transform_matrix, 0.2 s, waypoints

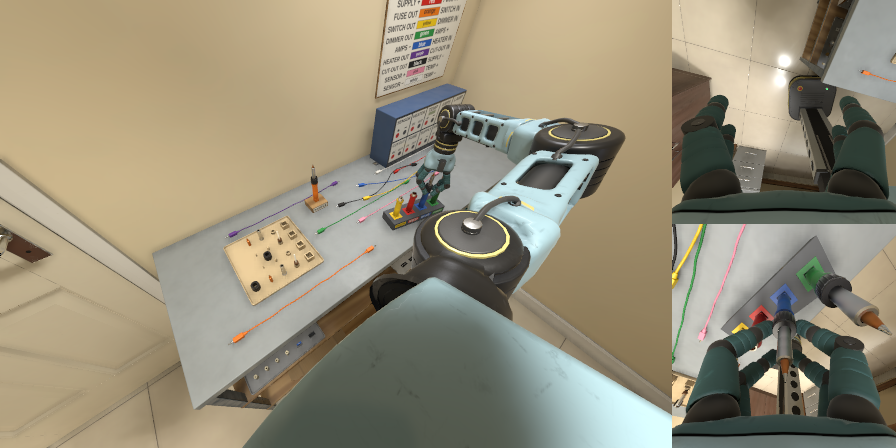R 210 -693 134, -4 10 -99, -92 -39 0, 18, tips 18 -17 130, 19 18 131, -19 12 129, -19 -12 129. L 391 268 328, 0 0 -100, 0 -100 0, 112, tips 19 66 131, 19 -66 131, -19 -66 131, -19 66 131. Base. Head -52 50. Camera 100 -62 619, 40 -51 -76, -78 -62 0
right matrix: 0.388 -0.921 -0.043 0.210 -0.916 -0.390 0.097 -0.693 -0.106 0.002 -0.994 0.134; gripper: 0.018; thumb: 0.018 -0.017 0.130; index: 0.019 0.018 0.131; middle: -0.019 0.012 0.129; ring: -0.019 -0.012 0.129
left matrix: 1.000 0.001 -0.002 0.391 0.001 -1.000 0.000 0.268 -0.002 0.000 -1.000 0.328; gripper: 0.112; thumb: 0.019 0.066 0.131; index: 0.019 -0.066 0.131; middle: -0.019 -0.066 0.131; ring: -0.019 0.066 0.131
base: 0.000 0.000 0.000
head: -0.901 0.864

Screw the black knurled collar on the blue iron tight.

right matrix: -0.002 -1.000 0.000 0.218 -0.995 0.002 0.103 -0.691 -0.103 0.001 -0.995 0.134; gripper: 0.001; thumb: 0.018 0.007 0.118; index: 0.019 -0.018 0.109; middle: -0.019 -0.017 0.111; ring: -0.019 0.017 0.111
left matrix: 1.000 0.001 -0.003 0.391 0.001 -1.000 0.000 0.268 -0.003 0.000 -1.000 0.328
head: -0.899 0.865
